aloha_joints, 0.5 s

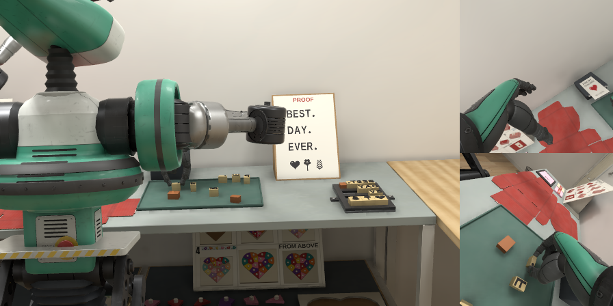R joints 87 52 -81 86 115 -70 -68, 534 -176 32, 1 0 -100, -6 100 0, 11, tips 15 28 124, 15 65 125, 7 44 73, -10 40 65, -21 39 59. L joints 115 15 -55 73 58 -108 46, 587 51 401, 0 0 -100, -100 0 0, 96, tips 15 12 123, 21 -106 124, 4 -106 125, -13 -107 122, -28 -104 102. Torso joints 185. Base. Camera -1196 -367 551, 97 2 -25, 1 -100 -4
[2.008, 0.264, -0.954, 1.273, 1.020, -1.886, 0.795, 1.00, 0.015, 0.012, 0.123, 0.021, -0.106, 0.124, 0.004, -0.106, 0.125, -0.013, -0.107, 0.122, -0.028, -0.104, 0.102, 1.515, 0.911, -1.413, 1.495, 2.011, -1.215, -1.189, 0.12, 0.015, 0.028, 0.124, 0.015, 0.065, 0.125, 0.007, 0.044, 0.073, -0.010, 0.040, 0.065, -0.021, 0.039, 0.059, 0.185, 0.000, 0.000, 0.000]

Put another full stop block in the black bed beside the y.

[2.009, 0.263, -0.955, 1.272, 1.020, -1.886, 0.795, 1.00, 0.015, 0.012, 0.123, 0.021, -0.106, 0.124, 0.004, -0.106, 0.125, -0.013, -0.107, 0.122, -0.028, -0.104, 0.102, 1.556, 0.950, -1.372, 1.528, 2.027, -1.273, -1.143, 0.00, 0.016, 0.040, 0.121, 0.017, 0.053, 0.122, 0.007, 0.044, 0.067, -0.010, 0.040, 0.059, -0.021, 0.039, 0.054, 0.185, 0.000, 0.000, 0.000]
